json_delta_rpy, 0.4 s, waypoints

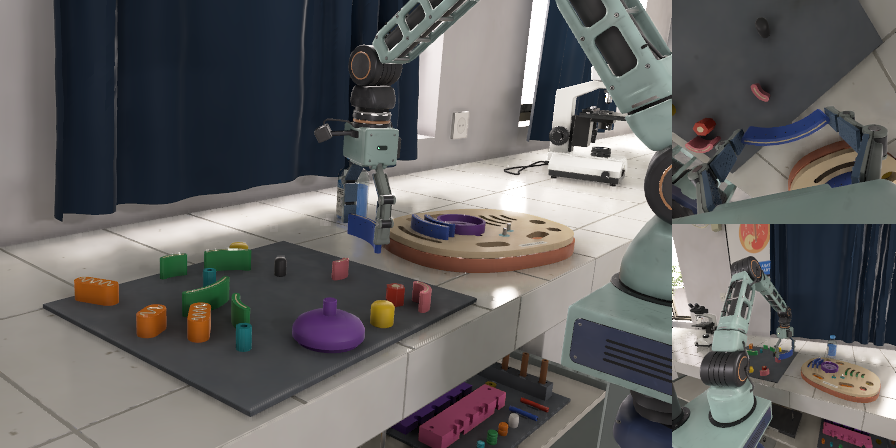R 531 20 81, 1 0 -100, 89 -45 1, 127. Base. Camera -204 952 400, 63 -73 -25, -75 -66 5

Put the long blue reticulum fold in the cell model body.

{"arm": {"position": {"x": -2.6, "y": -42.3, "z": 20.0}, "rotation": {"roll": 0.2, "pitch": 0.1, "yaw": -37.8}, "grip": 0.85}, "base": {"forward": 0.3, "left": -0.2, "turn_left": 0.0}}
